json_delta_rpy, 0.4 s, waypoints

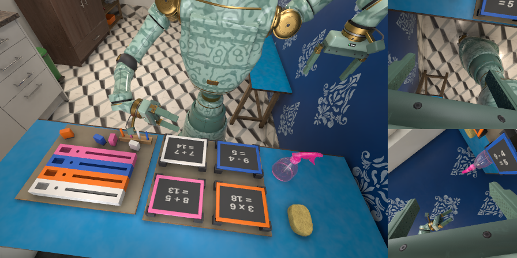R 521 -90 245, 15 98 -12, -36 -6 -93, 110. L 300 369 401, 0 0 -100, 0 -100 0, 110. Base. Camera 897 23 724, -61 -8 -79, -21 98 7

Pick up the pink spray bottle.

{"right": {"position": {"x": 0.1, "y": 0.6, "z": 0.3}, "rotation": {"roll": 0.0, "pitch": -0.2, "yaw": 0.0}}, "left": {"position": {"x": 0.1, "y": 0.2, "z": -0.1}}, "base": {"forward": -2.4, "left": -2.3, "turn_left": 0.8}}
